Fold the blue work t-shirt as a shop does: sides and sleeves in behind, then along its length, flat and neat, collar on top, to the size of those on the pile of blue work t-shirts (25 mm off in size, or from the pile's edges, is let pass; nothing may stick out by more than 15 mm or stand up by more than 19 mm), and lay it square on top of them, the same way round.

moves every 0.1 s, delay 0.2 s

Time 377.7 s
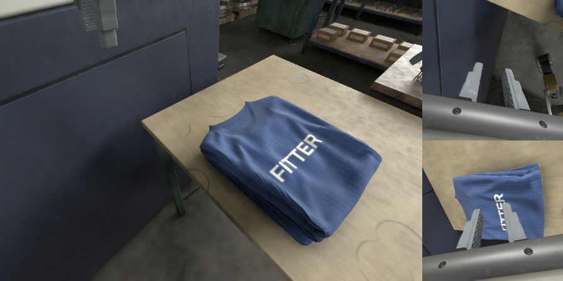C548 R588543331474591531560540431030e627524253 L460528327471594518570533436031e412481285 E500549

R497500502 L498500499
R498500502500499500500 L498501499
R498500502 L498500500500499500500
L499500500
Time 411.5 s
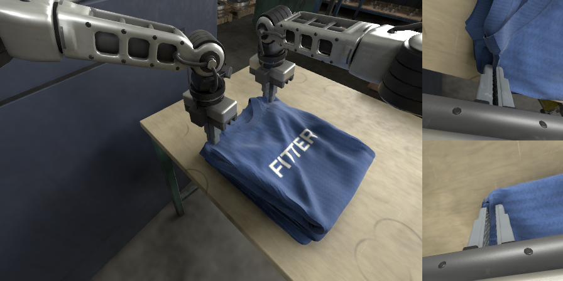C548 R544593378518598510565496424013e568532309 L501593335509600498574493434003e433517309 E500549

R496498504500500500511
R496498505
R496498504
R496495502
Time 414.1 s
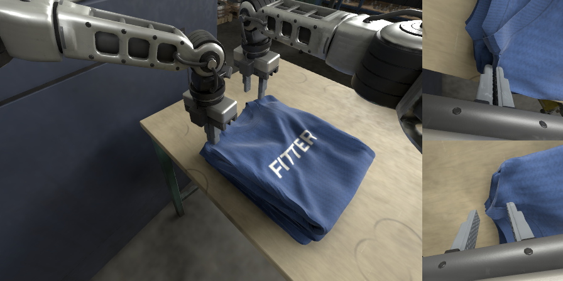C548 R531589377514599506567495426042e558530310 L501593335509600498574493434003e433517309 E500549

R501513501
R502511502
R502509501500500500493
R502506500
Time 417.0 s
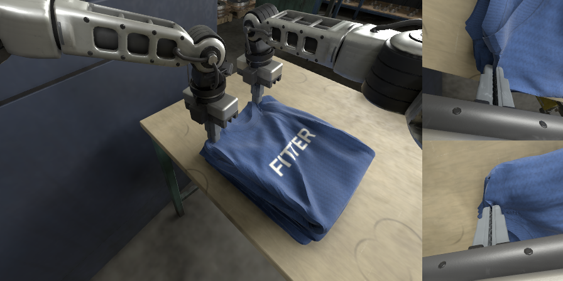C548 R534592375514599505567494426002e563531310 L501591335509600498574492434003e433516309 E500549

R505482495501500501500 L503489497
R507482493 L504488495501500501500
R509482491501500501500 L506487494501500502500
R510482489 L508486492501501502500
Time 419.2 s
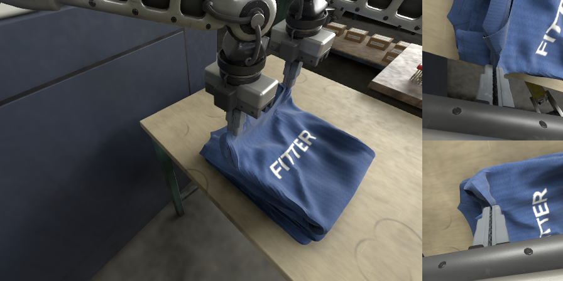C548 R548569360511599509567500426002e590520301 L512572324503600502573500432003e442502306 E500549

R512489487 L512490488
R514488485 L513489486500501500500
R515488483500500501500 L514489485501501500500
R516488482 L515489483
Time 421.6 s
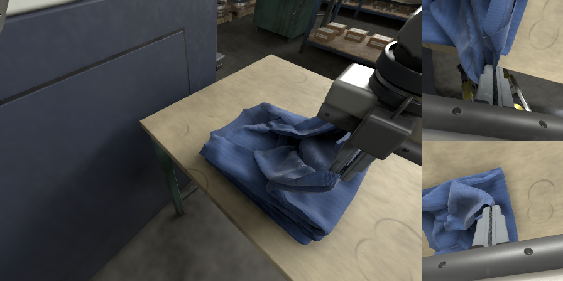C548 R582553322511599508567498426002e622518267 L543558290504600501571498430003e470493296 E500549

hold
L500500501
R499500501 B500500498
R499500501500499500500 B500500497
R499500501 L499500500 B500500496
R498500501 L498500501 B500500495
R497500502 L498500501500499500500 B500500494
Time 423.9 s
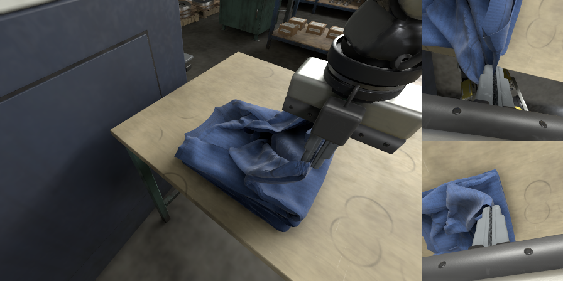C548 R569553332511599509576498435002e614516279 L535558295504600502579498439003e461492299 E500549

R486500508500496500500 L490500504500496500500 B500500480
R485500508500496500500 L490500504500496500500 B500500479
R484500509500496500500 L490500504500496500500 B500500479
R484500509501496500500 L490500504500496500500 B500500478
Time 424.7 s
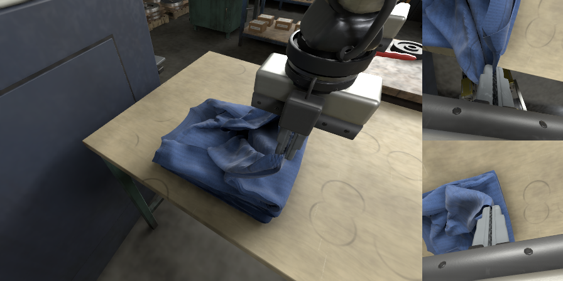C548 R555553340510599510583498444002e605514289 L526558299503600502586498449003e453491299 E500549

R481500508500496500500 L487500503500496500500 B500500476
R481500508500496500500 L487499504500495500500 B500500476
R481500507500495500500 L488500504500495500500 B500500476
R480500507500495500500 L488500503500495500500 B500500476
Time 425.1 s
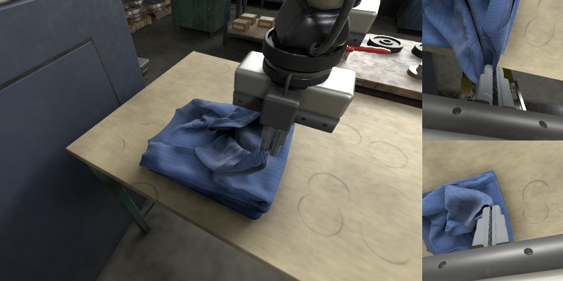C548 R547553343509599511587498450002e598513295 L521558300504600502589498455003e448489299 E500549

R479499507500495500500 L487500503500496501500 B500500475
R479500507500495500500 L487500503500496501500 B500500475
R479500506500496500500 L487500502500495500500 B500500475
R479500506500495500500 L487500502500495500500 B500500475
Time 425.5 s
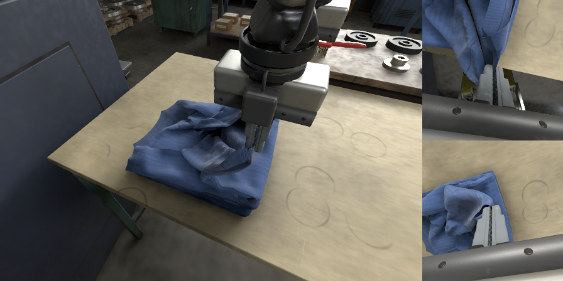C548 R538553346508599511590497457002e591513299 L515558302503600502592498461003e443489299 E500549

R479500505500495500500 L486500502500495500500 B500500476
R479500505500495500500 L486500502500495500500 B500500476
R478500505501495500500 L486500501500495500500 B500500475
R479500504501495500500 L487499501500495500500 B500500475
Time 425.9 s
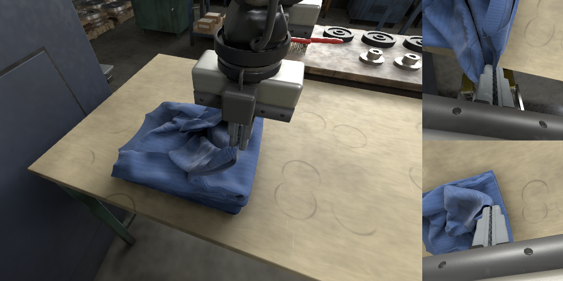C548 R529553349507599511593497463002e583512303 L509558303503600503595498469003e437488298 E500549

R480500504500496500500 L487499501500496500500 B500500476
R479500504500496500500 L486500501500496500500 B500500477
R478500503500495500500 L486501501500495501500 B500500477
R479500502500495500500 L487500500500495501500 B500500477
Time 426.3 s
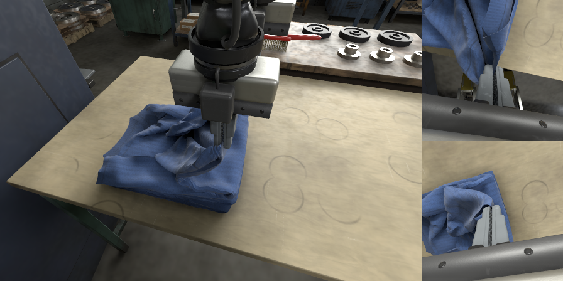C548 R519553351507599512595497470002e575512306 L503558303503600503597498475003e431487297 E500549

R480500502500495501500 L488500499500496500500 B500500477
R480500502500495501500 L488500500500496500500 B500500477
R479500502500496500500 L487500500499495500500 B500500478
R480500501500496500500 L487500499500495500500 B500500479
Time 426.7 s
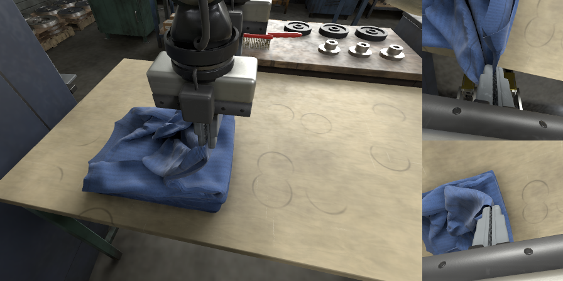C548 R510553352505599513598498478002e567512308 L497558303503600503598498482003e426487295 E500549

R480500500501495500500 L487500499500496500500 B500500479
R481499500501496500500 L489500499500496500500 B500500479
R482499500500496500500 L489500499500496500500 B500500480
R482500500500496500500 L489500499500496500500 B500500481
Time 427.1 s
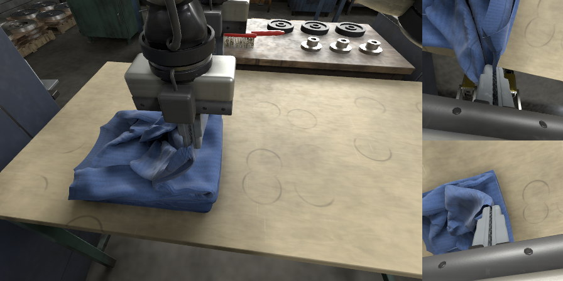C548 R501553352504599514599498485002e560511309 L492558303503600503599498490003e420487294 E500549

R482500500500496500500 L489499498500496500500 B500500482
R483500499500496500500 L489500498500496501500 B500500482
R483500499500496500500 L490500498500496501500 B500500483
R484500499500497500500 L491500498500497500500 B500500484
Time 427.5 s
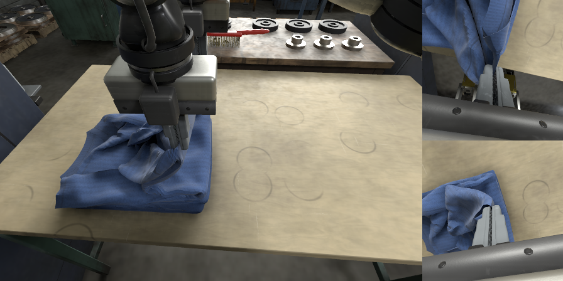C548 R493553352504599513600498491002e552511309 L487558302502600504600498496003e416487292 E500549

R485500499500497500500 L490500498500497500500 B500500484
R486500498500497500500 L491500499500497500500 B500500485
R486500498500497500500 L492500499500497500500e493498494 B500500486
R486500498500497500500 L492500498500497500500 B500500487
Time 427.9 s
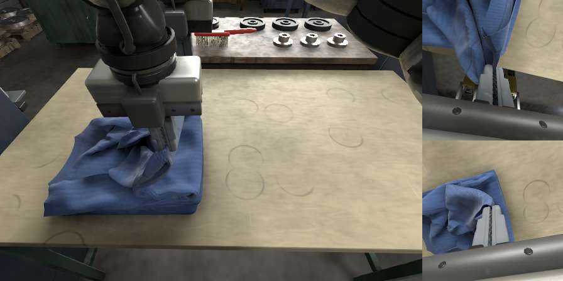C548 R486553352503599513600498496002e546511308 L483558302502600504600498501003e412487290 E500549

R488500499500497500500 L492500498500497500500 B500500488
R489500499501497500500 L493500498499498500500 B500500489
R489500498 L494500498500498500500 B500500490
R490500498500498500500 L494500498500498500500 B500500491
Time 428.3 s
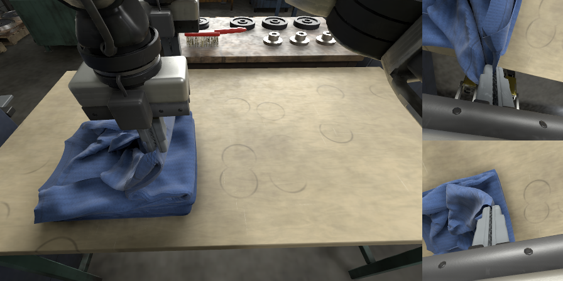C548 R480553351502599514600498501002e540511307 L479558301502600504600498506003e409487287 E500549

R491500498 L495499498500498500500 B500500492
R492500499500498500500 L495500499500498500500 B500500493
R493499499500498500500 L496500499500498500500 B500500493
R494499499 L496500499 B500500494
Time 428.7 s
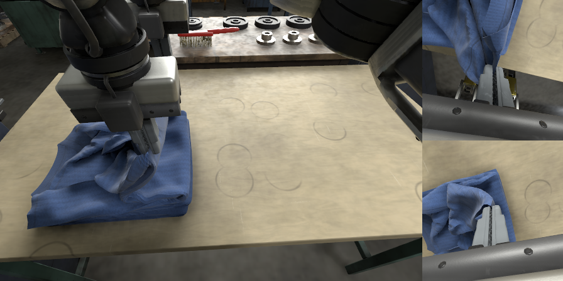C548 R476553350502599514600498503002e536511306 L477558300502600504600498509003e406487286 E500549

R495500499500499500500 L497500499500499500500 B500500496
R495500498500498500500 L497500499500499500500 B500500497
R495500499 L497500499500499500500
R497500500 L498500499 B500500499
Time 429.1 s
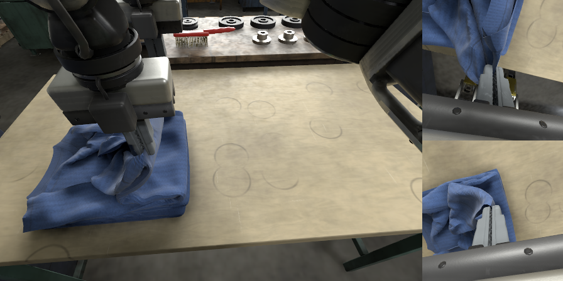C548 R473553350502599514600498506002e533511305 L475558300502600504599498511003e405487285 E500549

R498500500
R498500499 L499500500
R499500499500499500500
R499500500 L499500499500499500500
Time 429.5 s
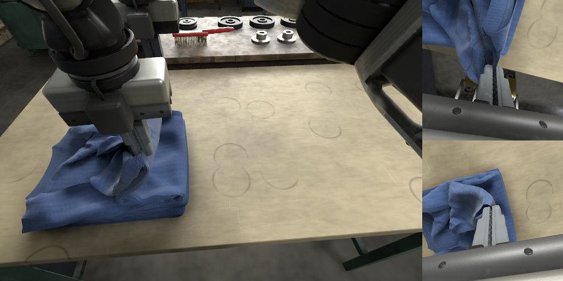C548 R472553350502599514600498506002e532511304 L474558300502600504599498512003e404488285 E500549

hold
hold
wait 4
R506500501 L506500500
R513501501 L511500501
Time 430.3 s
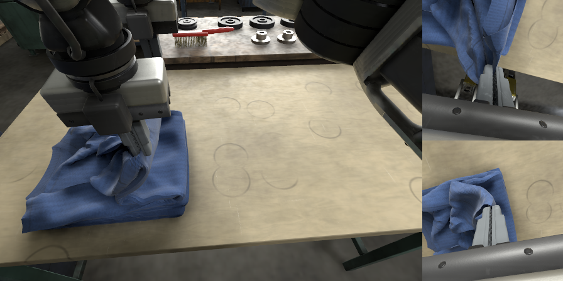C548 R472553350501599514600498507002e531511304 L474558299502600504599498513003e404488284 E500549

R517501501500500499500 L515501501500500499500
R518502502 L516501501
R519502502 L517502502500500499500
R521503502500500499500 L520503502500500499500
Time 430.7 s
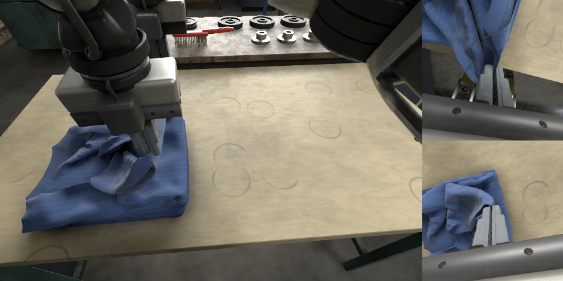C548 R476553350502599514600497507002e536511306 L478558300502600504599497513003e407487286 E500549

R522504502 L521503502500500499500
R523506502500500499500 L521504502500500499500
R525507502500500498500 L522505502500500498500
R526507502 L523506502
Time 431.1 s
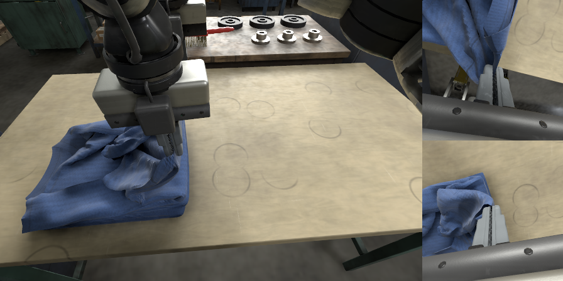C548 R485554351503599514600496507002e546512308 L486559300503600504599496513003e415486291 E500549

R526507502500500499500 L524507502500500499500
R526509503500500499500 L525507502500500498500
R527510503500500498500 L525508502
R527511503500500498500 L525509502500500498500
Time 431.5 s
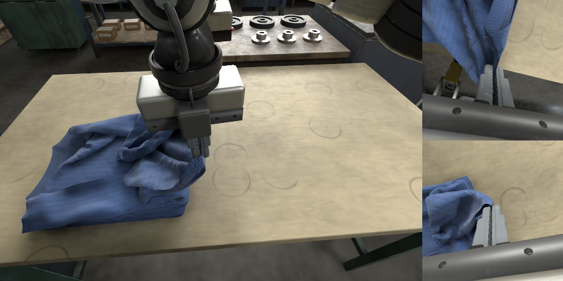C548 R497558352505599514600494508002e556513309 L497562301505600504599494513003e425486295 E500549

R527513503500500497500 L525512503500500497500
R526516503500500497500 L525515503500500497500e522505506
R526519503500500497500 L525517503500500497500
R526521502500500497500 L525519502500500497500
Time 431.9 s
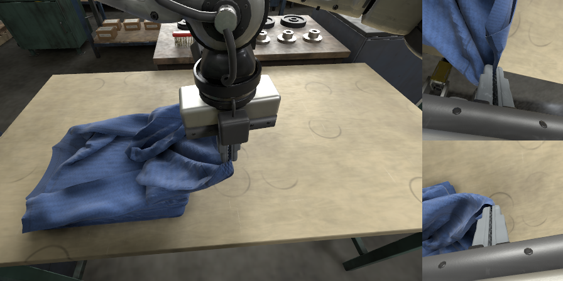C548 R508563353508599514599491508002e566516308 L508566302508600503599491513003e435489299 E500549

R526523502500500497500 L524522502500500497500
R525524503500500497500 L524523503500500497500
R525525503500500497500 L524523503500500496500
R524524503500500497500 L523522503500500496500
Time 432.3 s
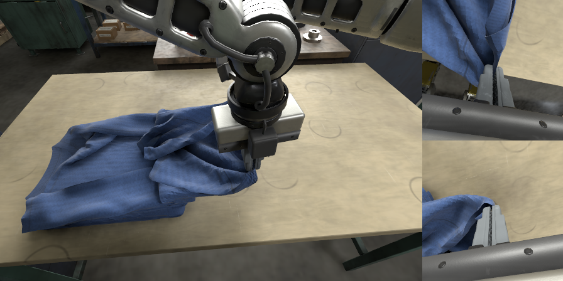C548 R520572354512598514599487508002e574520307 L519575303512599503598487513003e445493302 E500549

R524524502500500497500 L522521502500500497500
R523523502501500497500 L522521502500500497500
R522523502501500497500 L521521502500500497500
R521522502500500497500 L520520502500500497500
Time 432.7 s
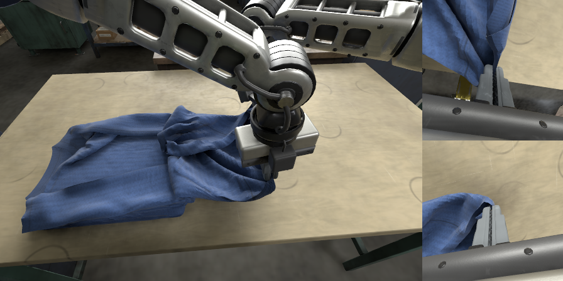C548 R531583355516598514598482508002e581525305 L529585304517599502598483513003e454500304 E500549

R520522502500500497500 L519520502500501497500
R519521503500500497500 L519519502499501497500
R518520502500500498500 L517518502499500497500
R518519502500500498500 L516516502500500497500
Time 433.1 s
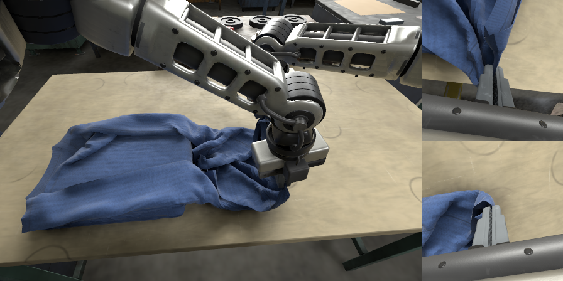C548 R540593356521597515597478508002e585529304 L538594305521598502597479512003e462508305 E500549

R517517502500500497500 L516514502500500497500
R516515502 L515513502500500497500e510517500
R515513501501500498500 L514512501e506521501
R514512501501500498500 L513510501500500498500e507518500
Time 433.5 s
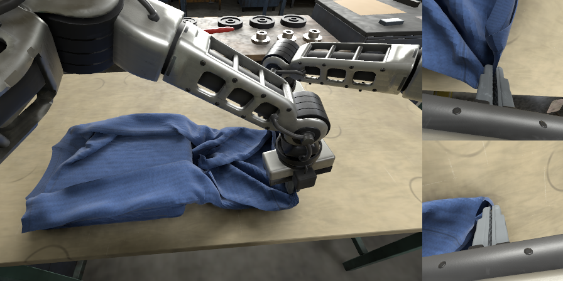C548 R548601357524596514596474508002e588532302 L546601306525597501596475512003e468515305 E500549

R513510501500500498500 L512509501500500498500e506514499
R512509502 L511508501501500498500e506514499
R511508502500500499500 L510506501e505514499
R510507500500500498500 L508505501500500499500e503511499
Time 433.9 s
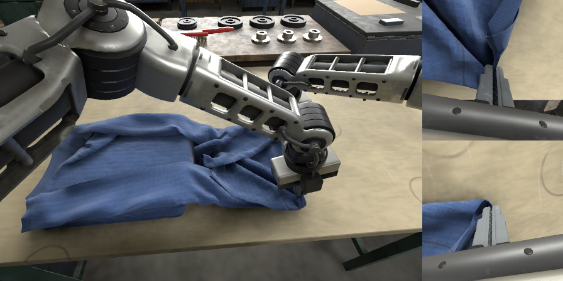C548 R554607357527595515596472508002e590535301 L551606307528596501595473513003e471523305 E500549

R506504500 L505504501e501508500
L502501501500500499500
L500500500
hold
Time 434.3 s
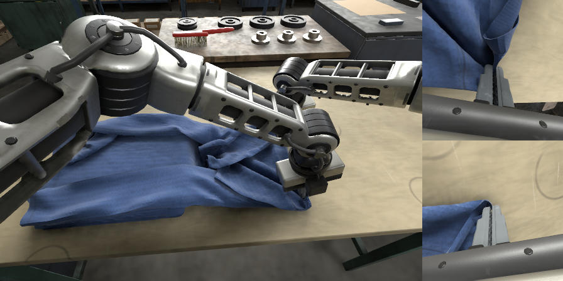C548 R558609358528595515595470508002e591536300 L555609307529596501595471512003e472528305 E500549

hold
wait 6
R502501500500500500510 L502501500500500500510
R504501501500500500520 L505501500500500500519
R505501501 L506500500
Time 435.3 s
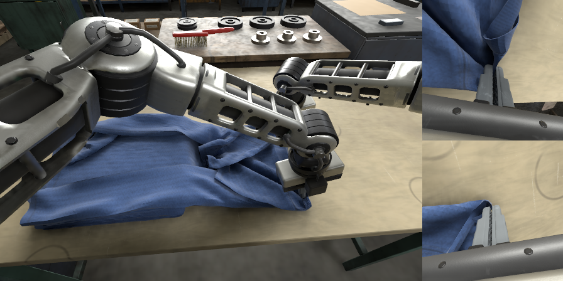C548 R558609358528595515595470508002e591536300 L555608307529596501595471512003e472528305 E500549

R505499500500500500505 L505498500500500500504
R504496500 L505497500
R504494500 L504495501
R502492500 L502491501
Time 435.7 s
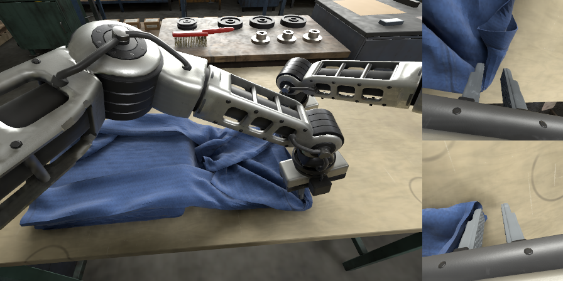C548 R560609358528595515595470508027e592535300 L557608307529596501595471512026e474529304 E500549

R500490500 L501488500
R500488500 L500486500
R500488500 L499485500500500500503
R499487500 L498484500
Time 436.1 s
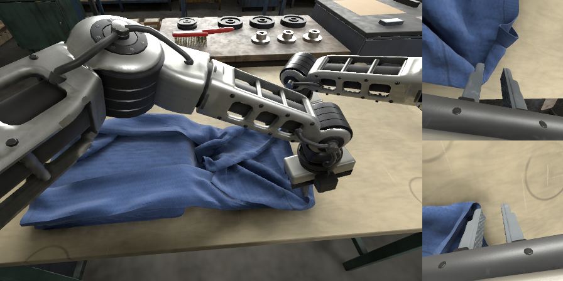C548 R561606358528595515595470508027e593534299 L558605307529596501595471512026e474527304 E500549

R499486500500500500503 L498483500
R499486500 L497482500500500501500
R498486500 L495480499500500502500
R497486500500500501500 L491478500501500502500
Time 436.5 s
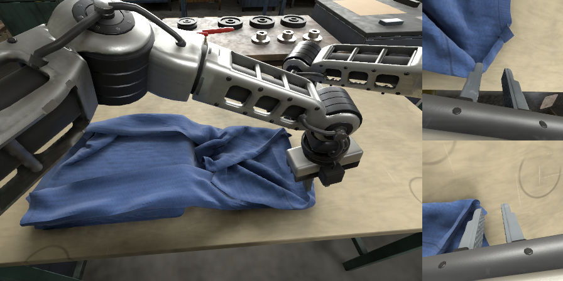C548 R561600358528595515595470508030e594531299 L557598307529596501595471512029e473523305 E500549

R497486500500500503500 L486477501501500502500
R496486500500500503500 L480476502500500503500
R495485500501500503500 L476474502500500503500
R494485500501500503500 L471473502501500503500
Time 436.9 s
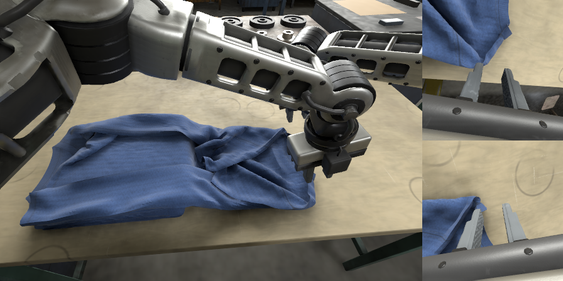C548 R560594358526595515596472508030e595529298 L553588307527596502596473512029e469516305 E500549

R493486500500500504500 L466473503501500503503
R492486500500500504500 L462474504501500504500
R491486500500500503503 L459474504501500504500
R491486500500500503500 L457475504501500504500
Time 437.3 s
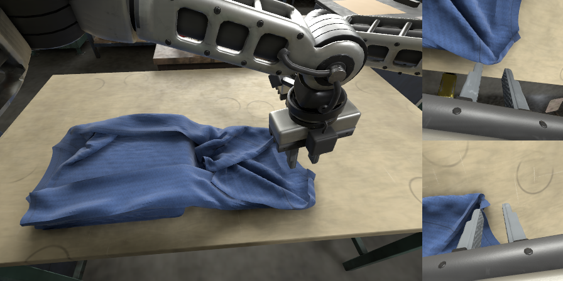C548 R557587358521596516597477508030e596526298 L541576308522597504597477512033e458507306 E500549

R490485500500500504500 L456477505500500504500
R490485500500500504500 L457480506500500504500
R490486500500500504500 L458483506501501504500
R490486500500500503500 L459486507501501503500
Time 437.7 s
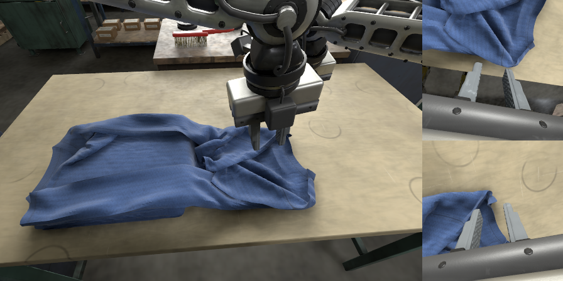C548 R553581358516597516598483508033e595524298 L522565310517598505598482512032e441499305 E500549

R490486500500500502500e496490501 L460487508501500503503
R489486500500500502500e495491502 L460488510502500503500e467495488
R489486500500500502503 L460488512e469496487
R489487500500500502500 L460489513501500502500
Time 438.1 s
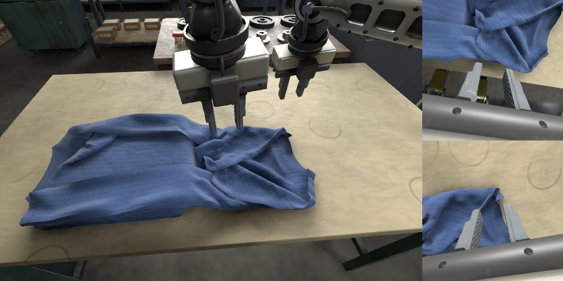C548 R549574358511598516599487508033e594521298 L504558314513599507599487511036e425496301 E500549

R489487500500500502500 L460490514502501503500
R488486500501500502500 L460490516502501503500
R488487500501500502500 L460491517502500503500
R489489500500500502500 L461491518
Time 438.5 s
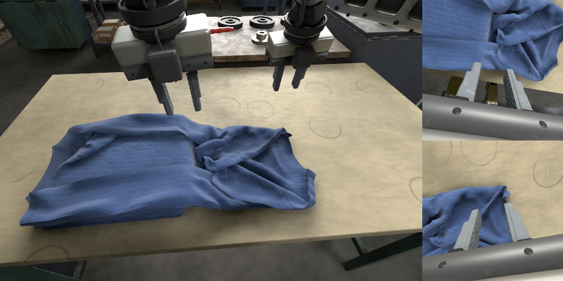C548 R544568358508598516599490508036e592519299 L486553319510599510599490510035e411496295 E500549

R489489500500500502500 L462492518501500502500
R488489500500500502500 L462493518502500503500
R488489500 L463494518502501503500
R489490500500500501500 L465495519502501502500
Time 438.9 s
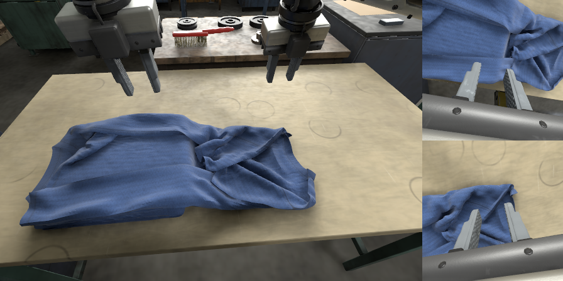C548 R539563358505598517599493507036e589517300 L468549327507599512599492509035e400499289 E500549

R490491500500500502500 L466496519501500502503e488503490
R490492500500500502500 L467496518501500502500e491501491
R490492500500500502503 L469496517502500502500
R490493500 L470498516
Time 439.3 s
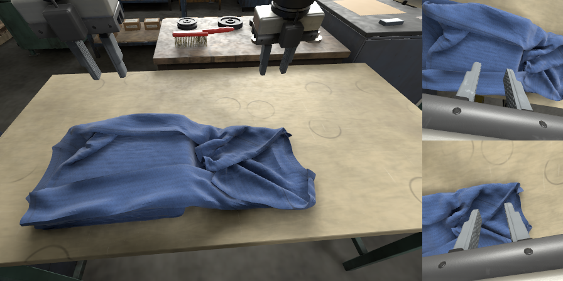C548 R534559358503598517600496507036e586515302 L453547335503599514600495508039e394501284 E500549

R491493500500500501500 L472499516501500502500
R492494500 L475499515
R493494500500500501500 L477499513501500501500
R493495500 L479499512501500501500
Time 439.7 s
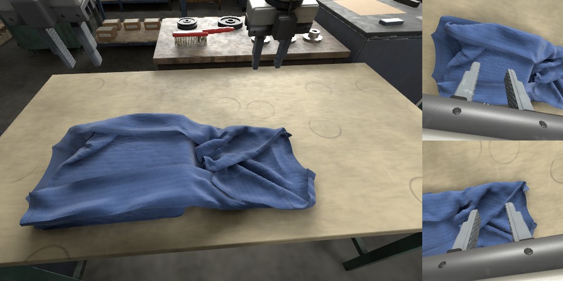C548 R530555358501599517600498507039e584513303 L439546343501599516600498508038e390503282 E500549

R493496500500500501500 L482500511501500501500
L489500507
hold
hold
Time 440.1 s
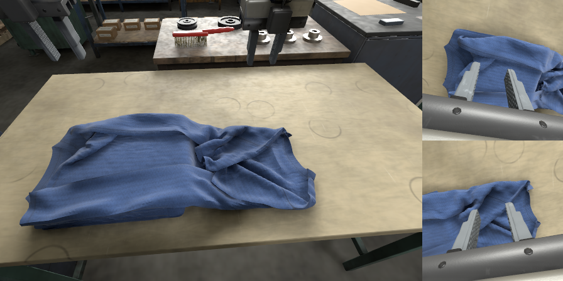C548 R526553358500599517600499507039e581512303 L430545348500599517600499508038e389504281 E500549

hold
hold
L499502500500497500500
L497504500500494499500
L496505499500493499500
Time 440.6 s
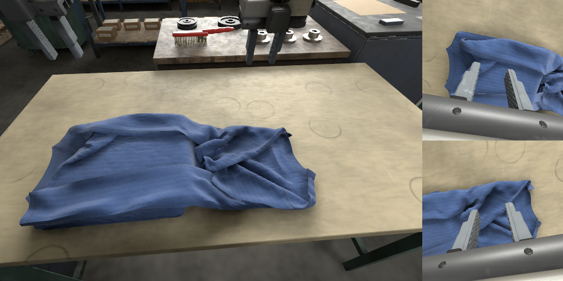C548 R526553358500599517600499507039e581512303 L429545349500599517600499508038e389504281 E500549

L496506499500492499503
L495506500500490499500
L495507500499489498500
L494508500499489498500
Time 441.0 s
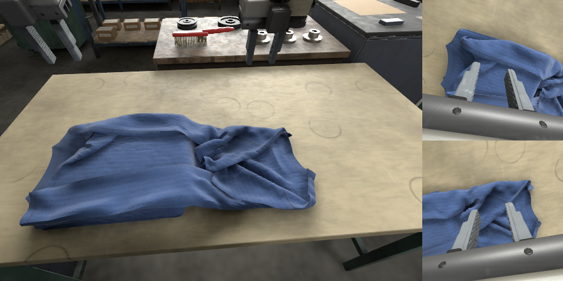C548 R526553358500599517600499507039e581512303 L427547349499598517598498518040e388505280 E500549

L494509500500488498500
L494509499500487498500
L493510499500486498500e497500496
L493511500500485498500
